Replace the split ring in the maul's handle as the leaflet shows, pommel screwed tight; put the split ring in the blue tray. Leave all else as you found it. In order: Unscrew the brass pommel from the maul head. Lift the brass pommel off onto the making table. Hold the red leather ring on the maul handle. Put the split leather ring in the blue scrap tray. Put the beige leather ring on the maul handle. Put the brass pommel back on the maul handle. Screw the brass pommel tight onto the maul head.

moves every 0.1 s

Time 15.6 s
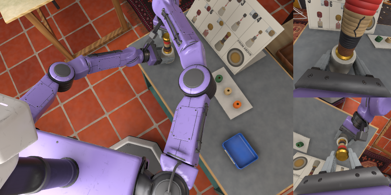C572 R500720384500600500406500534039e521652304 L503757385583547529533500406067e401685328

R500500500500430500500e504509499
R500500500500430500500
R500500499500430500500
R500500499500430500500
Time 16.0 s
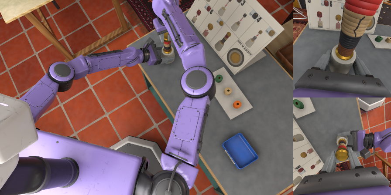C572 R500720384500600500410500456039e522654303 L503757385583547529533500406067e401685328

R500500499499430500500e500509499
R500500500499430500500 Le498501499
R500500500499430500500
R500500499500429500500
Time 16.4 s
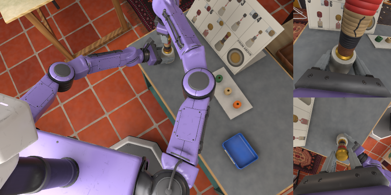C572 R500720384500600500471500404039e522657303 L503757385583547529533500406067e401685328

R500500499500429500500
R500500499500430500500e501507500
R500500499499430500500
R500500499499430500500
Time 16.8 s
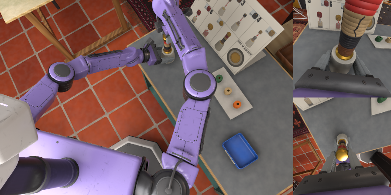C572 R500720384500600500549500413039e522659303 L503757385583547529533500406067e401685328

R500500499499430500500e498507500
R500500499500430500500
R500500499500430500500
R500500499500430500500e499507501
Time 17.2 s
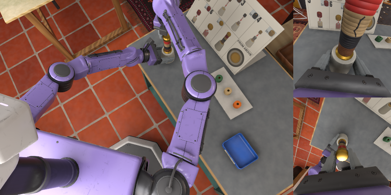C572 R500720384500600500597500476039e522661303 L503757385583547529533500406067e401685328

R500500499500435499500
R500500500500443500500
R500500500500457500500
R500500500500470500511
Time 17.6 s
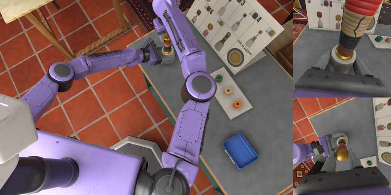C572 R500720384500600500593500537039e522662303 L503757385583547529533500406067e401685328

R500500499500483500500
hold
hold
R500500500500503500500
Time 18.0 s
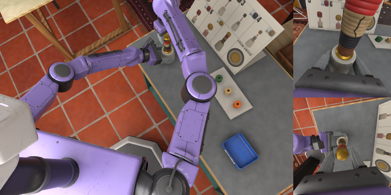C572 R500720384500600500583500556050e522662303 L503757385583547529533500406067e401685328

R500500500500519500500e499501502
R500500500500538500500
R500500500500555500500
R500500500500565500500e500497501
